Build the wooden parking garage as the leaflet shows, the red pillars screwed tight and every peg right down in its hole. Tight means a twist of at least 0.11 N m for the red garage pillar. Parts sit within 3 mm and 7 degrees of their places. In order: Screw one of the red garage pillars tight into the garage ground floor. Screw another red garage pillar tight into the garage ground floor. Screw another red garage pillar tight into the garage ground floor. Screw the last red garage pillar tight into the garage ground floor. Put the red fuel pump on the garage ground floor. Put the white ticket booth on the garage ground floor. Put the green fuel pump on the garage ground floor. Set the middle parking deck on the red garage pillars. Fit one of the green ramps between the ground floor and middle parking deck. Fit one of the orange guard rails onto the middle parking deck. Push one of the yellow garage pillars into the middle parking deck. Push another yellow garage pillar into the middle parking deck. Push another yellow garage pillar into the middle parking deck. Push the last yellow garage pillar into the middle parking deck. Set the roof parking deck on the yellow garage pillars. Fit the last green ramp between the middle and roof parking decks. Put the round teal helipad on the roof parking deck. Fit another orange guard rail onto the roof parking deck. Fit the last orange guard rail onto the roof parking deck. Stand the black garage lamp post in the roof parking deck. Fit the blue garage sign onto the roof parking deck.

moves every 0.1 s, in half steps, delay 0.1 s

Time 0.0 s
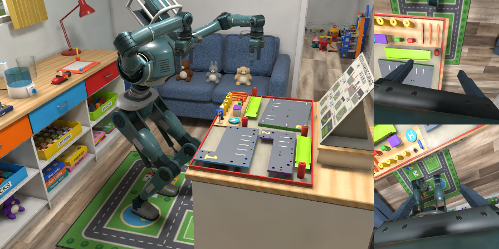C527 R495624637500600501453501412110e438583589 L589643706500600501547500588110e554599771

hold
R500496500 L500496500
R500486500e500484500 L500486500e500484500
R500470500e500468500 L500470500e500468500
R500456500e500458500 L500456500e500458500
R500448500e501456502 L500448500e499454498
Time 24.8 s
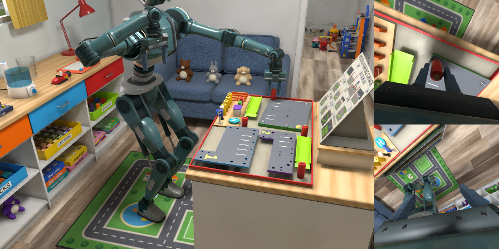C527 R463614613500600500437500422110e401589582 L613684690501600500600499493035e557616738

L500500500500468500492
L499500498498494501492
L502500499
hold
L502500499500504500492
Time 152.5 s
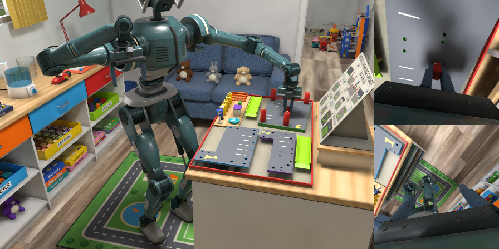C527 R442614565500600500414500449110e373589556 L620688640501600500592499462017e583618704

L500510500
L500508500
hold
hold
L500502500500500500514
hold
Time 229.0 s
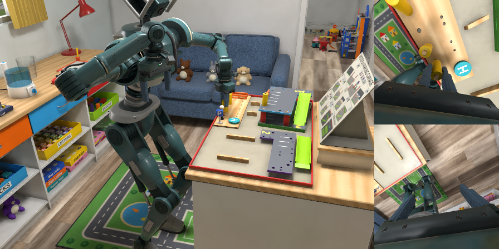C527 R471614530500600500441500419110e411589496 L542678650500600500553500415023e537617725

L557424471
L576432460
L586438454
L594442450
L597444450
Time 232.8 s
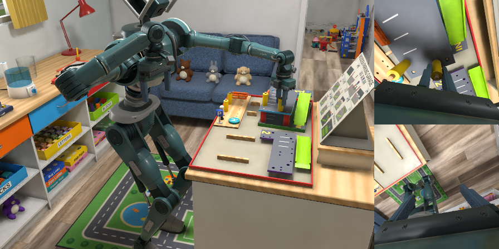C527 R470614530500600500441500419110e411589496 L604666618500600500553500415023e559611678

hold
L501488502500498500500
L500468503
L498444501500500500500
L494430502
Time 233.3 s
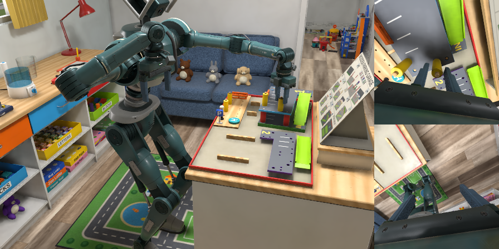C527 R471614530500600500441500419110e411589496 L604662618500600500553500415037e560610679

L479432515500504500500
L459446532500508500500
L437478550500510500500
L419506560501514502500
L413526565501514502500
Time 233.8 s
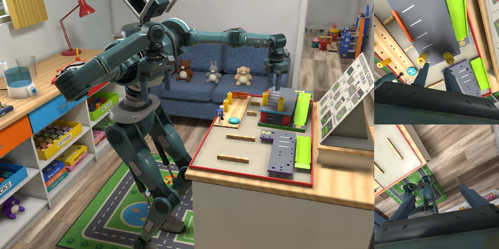C527 R471614530500600500441500419110e411589496 L594650626501600500548500412037e559605689

L412534566500514503500
L412536566500516503500
L412536566500516503500
L413536565501514502500
L412536566501514502500
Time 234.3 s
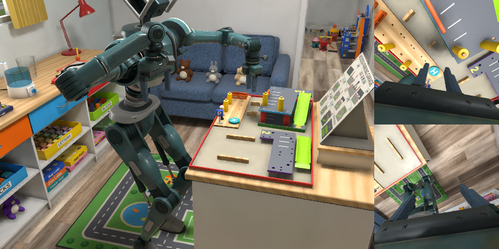C527 R471614530500600500441500419110e411589496 L570658643500600500535500406037e549608712

L413536565500514500500
L415534563498514501500
L424530556500514503500
L438526547501512502500
L460526531
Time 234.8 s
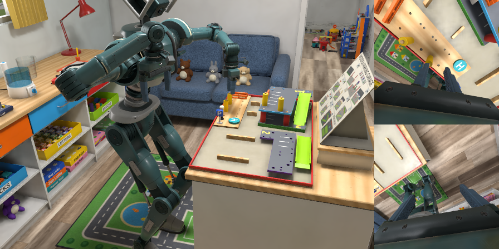C527 R470614531500600500441500419110e411589496 L549666659500600500523500403037e534605731

L480524514500502500500
L494516505
hold
hold
hold
L502518499498502501500
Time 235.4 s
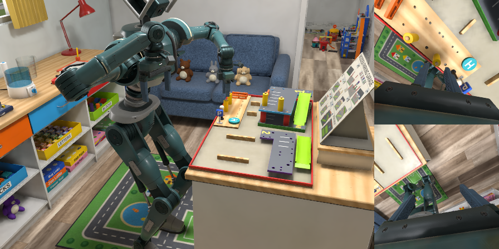C527 R471614530500600500441500419110e411589496 L545670662500600500521500402037e529604735

L502536499
L502552499
L502556499
L500552500
L500540500
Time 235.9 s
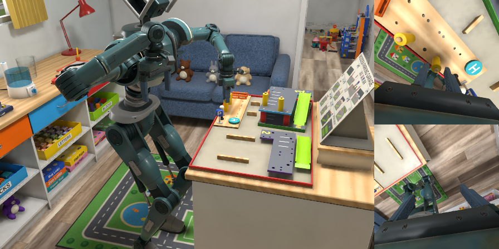C527 R471614530500600500441500419110e411589496 L545680662500600500520500402037e530607734

L500522500
hold
L500500500
L500500500500500500462
hold
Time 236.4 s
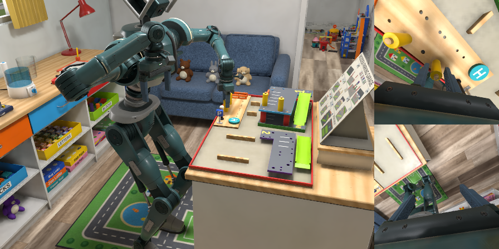C527 R471614530500600500441500419110e411589496 L545686662500600500520500402037e531609733

hold
hold
hold
hold
L500482500
L504466502
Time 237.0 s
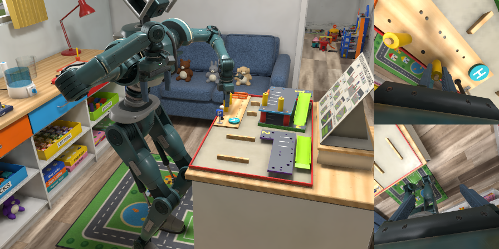C527 R471614530500600500441500419110e411589496 L545685662500600500520500402023e531609733

L528456508
L557458518
L584460526
L602462532
L611462533e514490491
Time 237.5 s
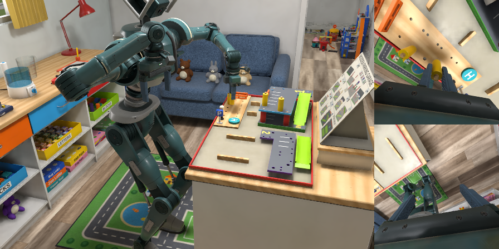C527 R471614530500600500441500419110e411589496 L556676666500600500520500402023e530605734

L611462533e520490486
L611462533
L610462535
L609462534
L609462534
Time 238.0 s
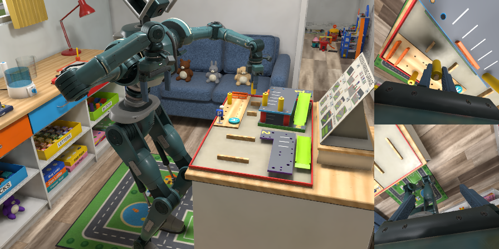C527 R471614530500600500441500419110e411589496 L588664676499600499520500402023e537604728

L598468530
L584476526
L555496516
L528516508
L508518504
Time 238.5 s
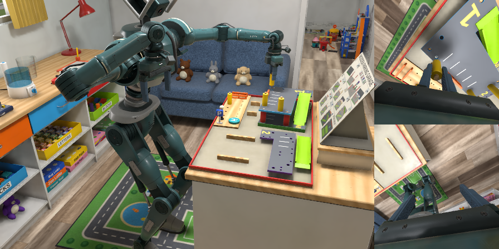C527 R471614530500600500441500419110e411589496 L609659682499600499520500402023e545605720

hold
hold
L500500500
L500502500
L499506498502502499500
L497512500
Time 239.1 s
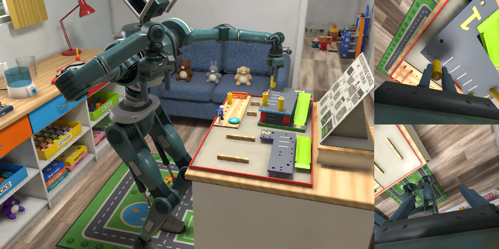C527 R471614530500600500441500419110e411589496 L609661682500600500520500402023e545606720

L498518501
L500522500
L502522499
L500520500
L500514500
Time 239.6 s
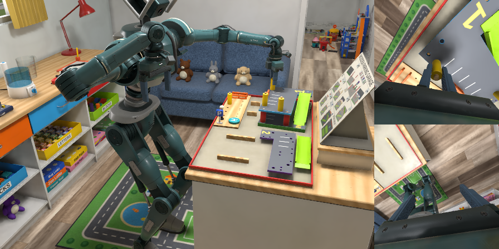C527 R471614530500600500441500419110e411589496 L609666682500600500520500402023e544607720

hold
L500510500
hold
hold
L500504500500500500515
L500502500
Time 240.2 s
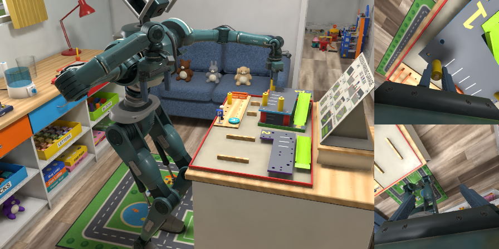C527 R470614530500600500441500419110e411589496 L609666682500600501520501402023e544607720

L500490500
L497468500
L493444501499502498500
L481434503500506500500
L450454505500516500500
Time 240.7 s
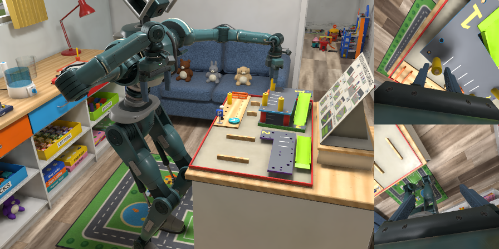C527 R471614530500600500441500419110e411589496 L608660682500600500519500402038e544605721

L417484504500528500500
L397512508498536501500
L391528507498538501500
L389536507500538503500
L389538507501538502500
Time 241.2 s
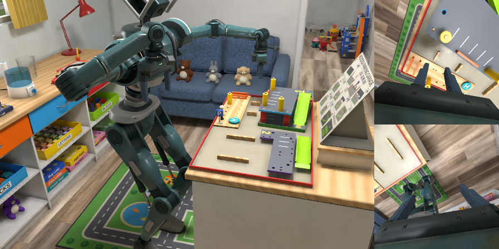C527 R471614531500600500441500419110e411589496 L585658684501600500491500400038e528600736

L390536506500538500500
L393536506498538501500
L403532506500534503500
L419528506500528503500
L449528504498518501500
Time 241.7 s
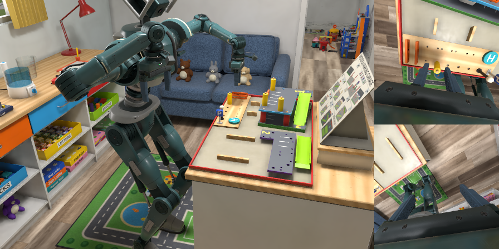C527 R470614531500600500441500419110e411589496 L560666685500600500461500408038e515594744

L476526502498510501500
L492516499
L497506500
hold
hold
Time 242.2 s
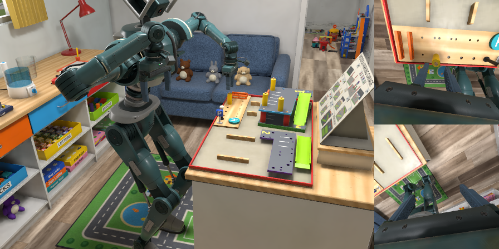C527 R471614530500600500441500419110e411589496 L552671686500600499453499412038e512592745

L501516502502500499500
L503536500
L502552499
L502556499
L500550500
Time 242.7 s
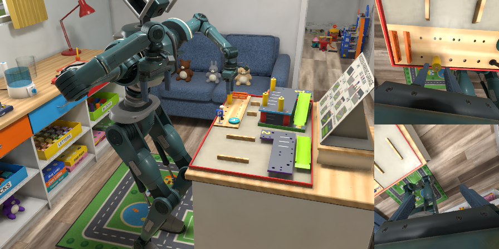C527 R471614530500600500441500419110e411589496 L552679686500600500453500412038e515594744

L500538500
L500522500
hold
hold
L500498500500500500462
hold
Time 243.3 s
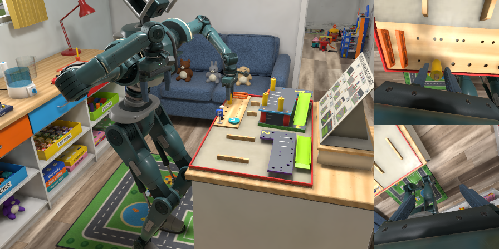C527 R471614530500600500441500419110e411589496 L552686686500600500453500412038e517597743

hold
hold
hold
hold
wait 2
L500484500
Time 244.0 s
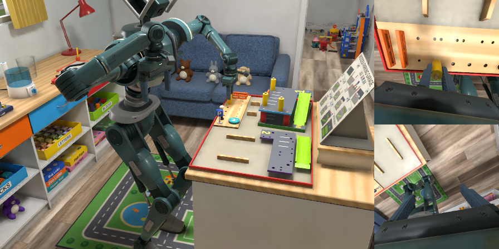C527 R471614530500600500441500419110e411589496 L552685686500600500453500412023e517597743

L503464500
L511446501500502500500
L524438501500508500500
L550436500500514500500
L574436498500520500500
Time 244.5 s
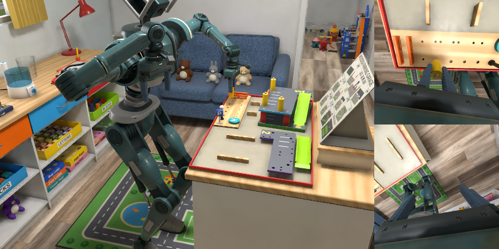C527 R471614530500600500441500419110e411589496 L556674686500600500450500414023e515594744

L591438497500526500500
L601438499502528499500
L604438499502530499500
Re498500501 L605440498502530499500e560514460
L605440498502530499500
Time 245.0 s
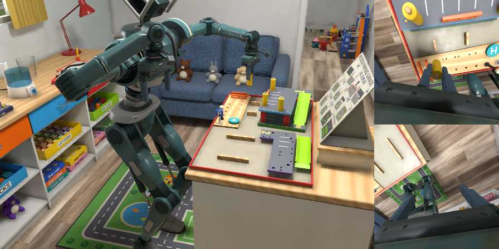C527 R471614530500600500441500419110e411589496 L581657685500600500430500428023e525599738

L607438500500528497500
L604440499500528497500
L605442501502530499500
L607444500502530499500
L605460498502528499500
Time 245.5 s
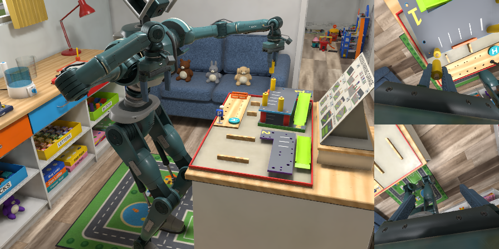C527 R471614531500600500441500419110e411589496 L609641685500600500414500450023e543600723

L581516500500522497500
L552576500500514497500
L525602502502506499500
L510596502502502499500
L501572502
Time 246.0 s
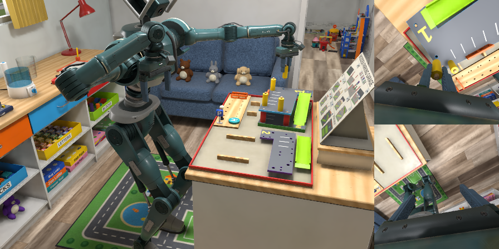C527 R471614531500600500441500419110e411589496 L624655685500600500407500463023e553604707

L498548501
L498524501
hold
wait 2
L500502500
L500508500
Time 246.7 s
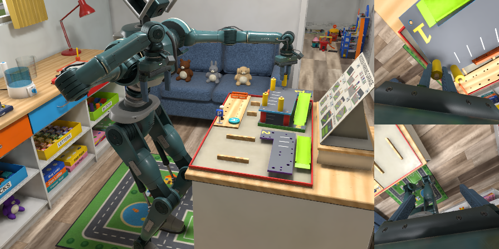C527 R471614530500600500441500419110e411589496 L624661685500600500407500463023e552606707

L499516498
L499520498
L500520500
L500518500
L500516500
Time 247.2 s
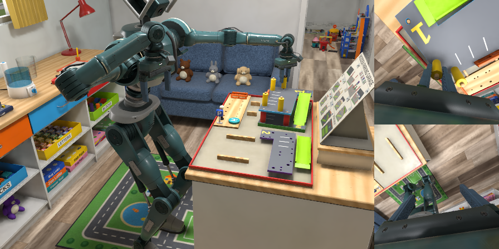C527 R471614530500600500441500419110e411589496 L624665685500600500407500463023e552608707

L500512500
L500510500
L500508500
hold
hold
L500502500500500500514
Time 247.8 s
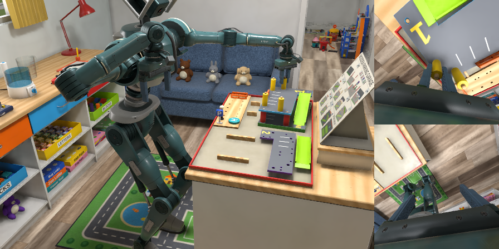C527 R470614530500600500441500419110e411589496 L624666685500600500407500463023e552608707

L500500500
L500486500
L499466498500502500500
L496442493500506500500
L493428482500514500540
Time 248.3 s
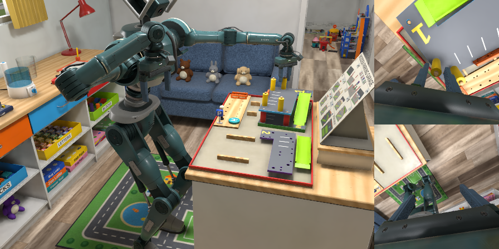C527 R471614530500600500441500419110e411589496 L624662685500600500407500464037e552607707

L481438453500532500540
L469460422502552499539
L461482400502566499500
L459496391501572502500
L457502390501576502500
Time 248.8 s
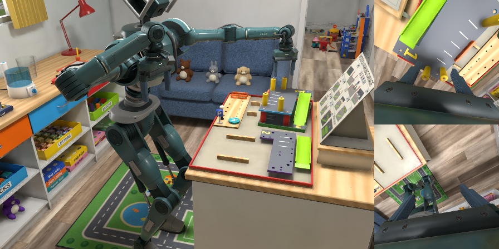C527 R471614530500600500441500419110e411589496 L617650667501600500400501504077e553603707

L457502390500576500500
L456502391500574500500
L456502391500574500500
L459502391500574500500
L459502391500574500500
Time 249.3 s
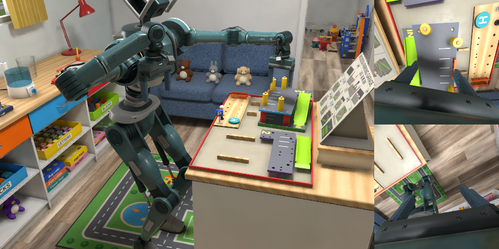C527 R471614530500600500441500419110e411589496 L606650638501600500426501567085e557605696

L457500390500574500500
L457500390500574500500
L459500391500574500500
L459504391500574500500
L458510394500572500500
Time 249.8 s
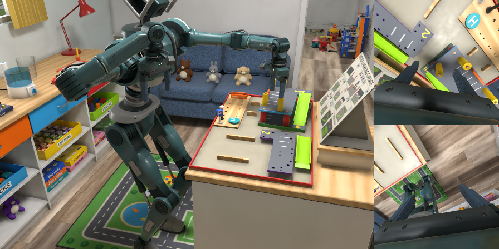C527 R471614530500600500441500419110e411589496 L595651609500600500486500599085e561605677

L461524400500568500500
L472560427500550500500
L484592456500530500500
L493602482
L498592494499504498500
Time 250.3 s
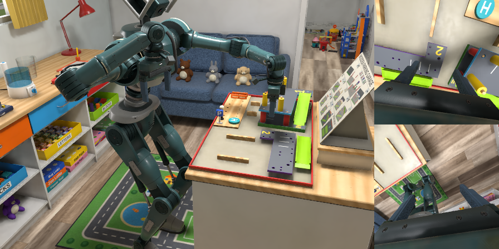C527 R471614530500600500441500419110e411589496 L587665589500600500531500595085e559609659

L502568499
L500544500
L501522502
hold
hold
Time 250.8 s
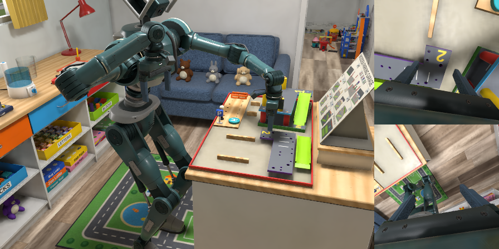C527 R471614530500600500441500419110e411589496 L587679589500600500532500595085e557616657

hold
L502514499
L503532497500500503500
L502550496
L502554496
L502548499
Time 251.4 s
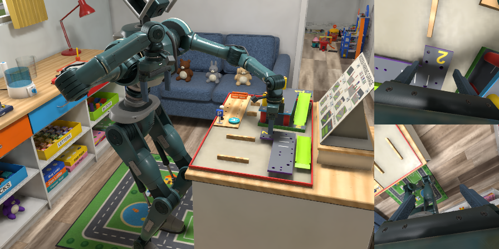C527 R471614530500600500441500419110e411589496 L588685588499600500531500595085e556619655

L501536502
L500520500
L499508498
hold
L500500500500498500460
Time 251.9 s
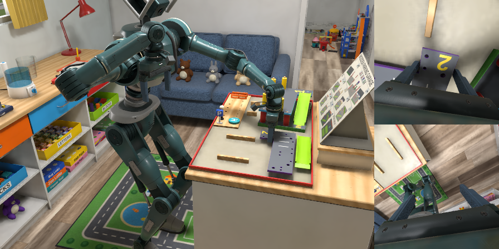C527 R471614530500600500441500419110e411589496 L588693588499600500532500595085e554622653

L501500502500498500460
L500498500500500500460
L500498500500500500460
L500500500500500500490
L500500500500500500490
L500500500500500500490
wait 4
L500482500
